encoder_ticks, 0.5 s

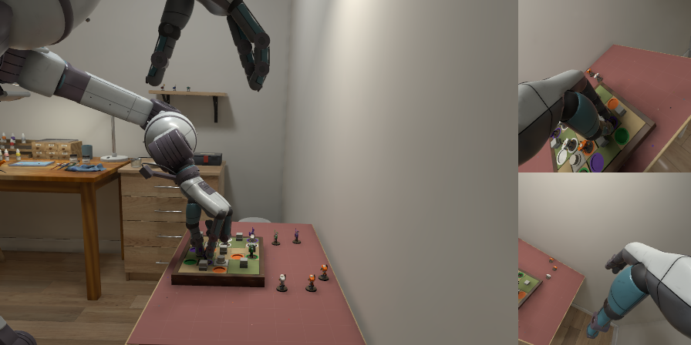R joints 83 43 -27 123 54 -114 45, 653 -234 1214, 0 0 -100, 100 0 0, 119, tips 21 -14 152, 30 130 154, 6 130 155. L joints 87 44 -88 120 33 -66 65, 624 32 837, -2 -2 -100, -94 34 1, 2, tips 21 -37 154, 25 -64 155, 9 -55 87. Torso joints 473. Base. Camera 726 -764 1181, 1 98 -19, 100 -1 3
2992,2540,1743,3448,2662,748,2565,119,21,-14,152,30,130,154,6,130,155,3034,2545,1050,3409,2419,1298,2793,2,21,-37,154,25,-64,155,9,-55,87,473,0,0,2048

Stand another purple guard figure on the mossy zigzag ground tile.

2992,2540,1742,3448,2661,748,2565,119,21,-14,152,30,130,154,6,130,155,3034,2545,1050,3408,2420,1299,2792,14,21,-33,153,23,-80,155,9,-54,92,473,0,0,2048
